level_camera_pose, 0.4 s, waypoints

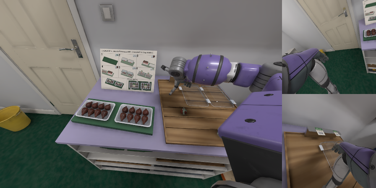R 239 400 475, 0 100 0, 81 0 59, 96, tips 15 -31 113, 21 123 113, 4 124 114, -13 124 110. L -531 170 -141, 0 100 1, 57 0 -82, 96, tips 15 12 123, 21 -106 124, 4 -106 125, -13 -107 122. Base. Head -34 42. Camera 1283, 0 68 74, 100 0 0
R560600369500600500581500559096t500500500i500500500m500500500r500500500 L367543215500600501557500418096t500500500i500500500m500500500r500500500 B500500500 E500500

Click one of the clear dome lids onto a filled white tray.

R575601374500600500595500532096t500500499 E501500
